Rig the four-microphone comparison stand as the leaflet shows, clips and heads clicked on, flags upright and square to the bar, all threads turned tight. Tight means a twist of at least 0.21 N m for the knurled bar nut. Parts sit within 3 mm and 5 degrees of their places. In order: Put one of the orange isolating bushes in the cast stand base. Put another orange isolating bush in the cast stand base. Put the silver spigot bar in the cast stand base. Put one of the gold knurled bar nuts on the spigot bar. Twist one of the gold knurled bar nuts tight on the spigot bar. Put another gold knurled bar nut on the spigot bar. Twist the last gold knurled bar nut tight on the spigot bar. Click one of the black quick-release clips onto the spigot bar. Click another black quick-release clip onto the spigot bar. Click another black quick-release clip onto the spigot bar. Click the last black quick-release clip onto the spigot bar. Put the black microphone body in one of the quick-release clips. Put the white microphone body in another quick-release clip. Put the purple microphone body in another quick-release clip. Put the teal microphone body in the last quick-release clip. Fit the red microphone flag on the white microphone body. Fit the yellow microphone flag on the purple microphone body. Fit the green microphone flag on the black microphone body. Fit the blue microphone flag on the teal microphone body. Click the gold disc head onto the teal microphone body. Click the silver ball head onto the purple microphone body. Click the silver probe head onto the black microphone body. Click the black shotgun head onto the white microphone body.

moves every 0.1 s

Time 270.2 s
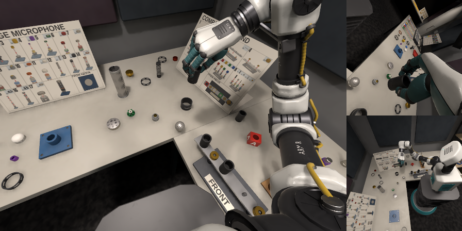C555 R517565337470593520415483451024t515526624i523564625m507565625r490542556l478541552e584584305 E482548

hold
Rt503536485m499485494r500501499l500500499
hold
R499499500
hold
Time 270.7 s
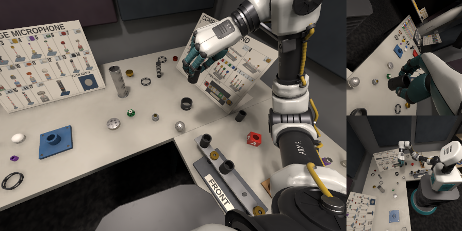C555 R517565337470593520415483451024t515526624i523564625m506565625r490543555l478541551e584584305 E482548

hold
hold
hold
B497502493
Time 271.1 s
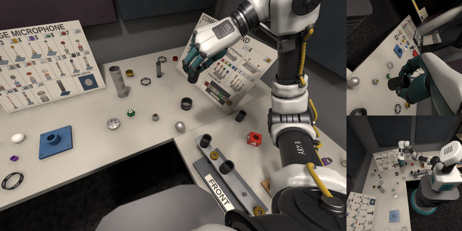C555 R517565337470593520415483451024t515526624i523564625m506565625r490543555l478541551e583584305 E482548

B492506482
B487511468
R499496495 B482516455
B477520444
